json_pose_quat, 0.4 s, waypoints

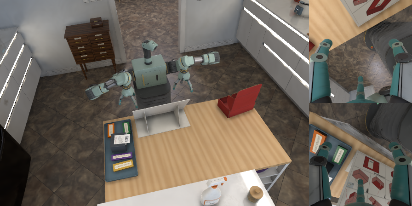R 325 -219 176, 0 0 -100, 0 100 0, 142, tips 0 -82 147, 70 41 147, -71 41 147. L 306 227 201, 0 0 -100, 0 -100 0, 142, tips 0 82 146, 70 -41 147, -71 -41 147. Base. Camera 1540 -194 1370, -69 9 -72, 21 97 -8
{"right": {"position": [0.325, -0.219, 0.176], "rotation": [0.001, 0.002, 1.000, 0.000], "gripper": 0.142, "thumb": [0.000, -0.082, 0.147], "index": [0.070, 0.041, 0.147], "middle": [-0.071, 0.041, 0.147]}, "left": {"position": [0.306, 0.227, 0.201], "rotation": [0.001, -1.000, -0.001, 0.001], "gripper": 0.142, "thumb": [0.000, 0.082, 0.146], "index": [0.070, -0.041, 0.147], "middle": [-0.071, -0.041, 0.147]}, "base": [0.000, 0.000, 0.000]}

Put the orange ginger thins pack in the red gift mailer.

{"right": {"thumb": [0.000, -0.081, 0.147], "index": [0.071, 0.041, 0.147]}, "left": {"rotation": [0.001, -1.000, -0.001, 0.000], "thumb": [0.000, 0.082, 0.147]}, "base": [0.003, -0.121, 0.000]}
